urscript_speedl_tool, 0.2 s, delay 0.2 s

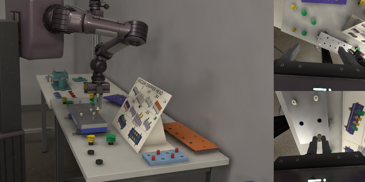R -176 494 1696, 0 100 0, 96 0 28, 13. L -240 147 2062, 0 100 0, 64 0 -77, 110. Base. Camera 640, 1 23 97, 100 -4 0

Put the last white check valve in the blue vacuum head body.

speedl(in_tool([0.219, -0.085, 0.015, 0.00, -0.01, -0.07]), a=5) # right
rq_move(237) # right
speedl(in_tool([-0.001, -0.002, 0.000, 0.00, 0.00, 0.00]), a=5) # left
rq_move(0) # left
set_base([0.000, 0.000, 0.00])
